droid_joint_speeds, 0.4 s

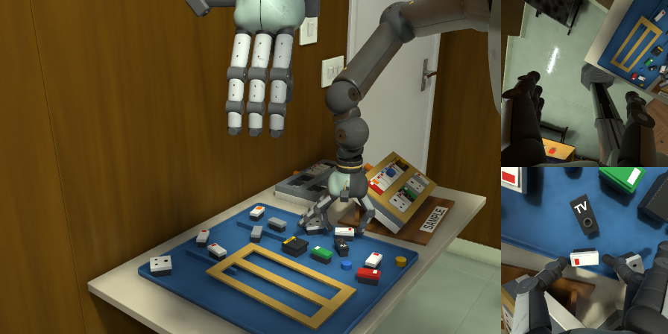R joints 75 56 -114 117 -59 -24 141, 370 -274 39, 2 0 -100, 100 9 1, 53, tips 0 -36 145, 23 103 129, 0 35 147, -23 99 133. L joints -26 137 50 124 -74 40 -110, 419 246 456, 0 0 -100, 0 -100 0, 126, tips 0 76 145, 23 -74 147, 0 -74 147, -23 -74 147. Torso joints 891. Base. Camera 279 813 598, 27 -90 -35, -96 -28 -2

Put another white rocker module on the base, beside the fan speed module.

[-0.01, -0.01, -0.01, -0.02, 0.03, -0.01, -0.01, 0.60, 0.000, 0.005, 0.000, 0.000, 0.000, 0.000, 0.000, -0.006, 0.001, 0.000, 0.000, 0.000, 0.00, 0.00, 0.00, 0.00, 0.00, 0.00, 0.00, 0.00, 0.000, 0.000, 0.000, 0.000, 0.000, 0.000, 0.000, 0.000, 0.000, 0.000, 0.000, 0.000, 0.000, 0.000, 0.000, 0.000]
